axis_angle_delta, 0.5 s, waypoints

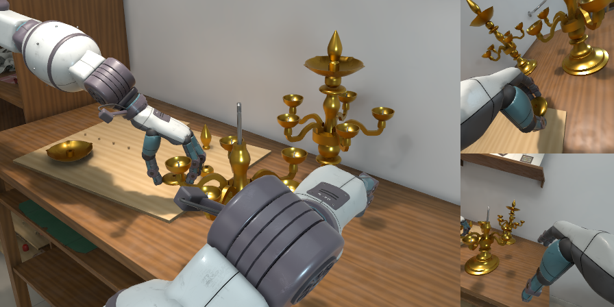R 603 -497 278, 29 43 -86, 88 23 41, 119, tips 21 -14 152, 30 130 154, 6 130 155. L 670 91 92, 3 -2 -100, -88 47 -3, 52, tips 21 -22 153, 34 -94 154, 9 -95 155. Base. Camera 236 -939 664, 44 79 -42, 86 -50 -3

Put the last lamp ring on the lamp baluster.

right position: 0.0 -0.1 -0.1; rotation: 0.57 0.82 -0.09 0.1; thumb: 0.0 0.0 0.0; index: 0.0 0.0 0.0; middle: 0.0 0.0 0.0
left position: 0.7 -10.9 17.8; rotation: 0.11 -0.13 0.98 4.2; gripper: 3.7; thumb: 0.0 -0.4 -0.1; index: 0.0 0.2 0.0; middle: 0.0 0.2 -0.1
base: 0.0 0.0 0.0
